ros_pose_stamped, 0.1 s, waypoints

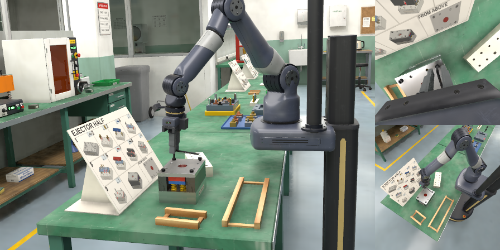R 416 334 143, 8 -2 -100, -13 -99 1, 20. Base. Camera 6 1712 531, 25 -95 -21, -97 -24 -5
pose: {position: {x: 0.4160, y: 0.3345, z: 0.1429}, orientation: {x: 0.997, y: -0.063, z: 0.042, w: 0.007}}
gripper: {position: 0.0200}
base: {forward: 0.0000, left: 0.0000, turn_left: 0.000}

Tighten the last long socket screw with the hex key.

pose: {position: {x: 0.4161, y: 0.3339, z: 0.1362}, orientation: {x: 0.997, y: -0.063, z: 0.043, w: 0.007}}
base: {forward: 0.0000, left: -0.0005, turn_left: 0.000}
